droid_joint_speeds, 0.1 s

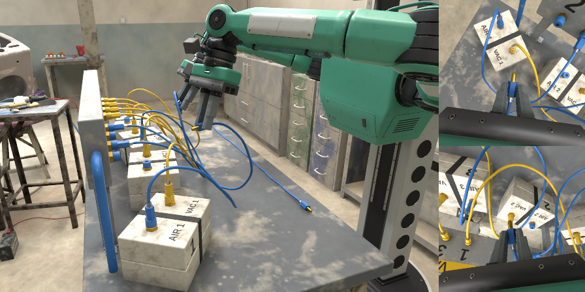R joints 109 32 -98 102 -105 72 43, 676 -83 1037, 57 10 -82, -45 87 -21, 15. L joints 113 32 -100 88 -90 88 -104, 690 177 1057, 31 12 -94, 35 -94 0, 15. Torso joints 536. Base. Camera 892 829 1270, -32 -88 -36, -94 35 -1

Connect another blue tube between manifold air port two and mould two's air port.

[-0.19, -0.44, 0.05, -0.46, -0.59, -0.25, 0.72, 1.00, -0.14, -0.32, 0.09, -0.75, 0.03, -0.16, -0.94, 1.00, 0.000, 0.000, 0.000, 0.00]
